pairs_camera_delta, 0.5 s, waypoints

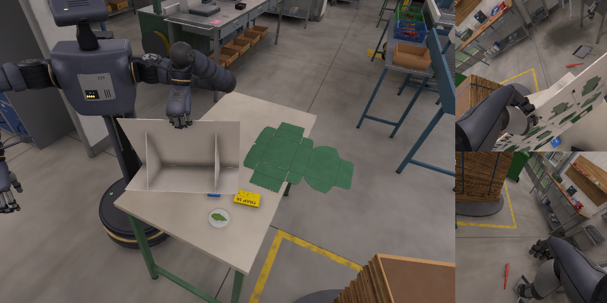R -701 157 857, -4 74 67, 37 64 -68, 65, tips 15 6 124, 21 87 125, 4 87 126, -13 88 122, -28 89 109. L -168 -97 873, 0 55 83, 15 -82 55, 0, tips 15 -39 124, 21 -52 126, 4 -51 125, -12 -50 122, -28 -52 109. Base. Camera 1721, 4 -74 -68

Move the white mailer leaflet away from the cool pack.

R: position x=+0 y=+0 z=+0 grip=+1 thumb thumb_x=+0 thumb_y=+0 thumb_z=+0 index index_x=+0 index_y=+0 index_z=+0 middle middle_x=+0 middle_y=+0 middle_z=+0 ring ring_x=+0 ring_y=+0 ring_z=+0 | L: position x=-113 y=+5 z=+5 rotation rx=-0.9 ry=+14.3 rz=+13.3 grip=+1 thumb thumb_x=+1 thumb_y=-21 thumb_z=-9 index index_x=-1 index_y=+12 index_z=-5 middle middle_x=+0 middle_y=+3 middle_z=-2 ring ring_x=+0 ring_y=+1 ring_z=-1 little little_x=+0 little_y=+0 little_z=+0 | base forward=+0 left=+0 turn_left=+0.0
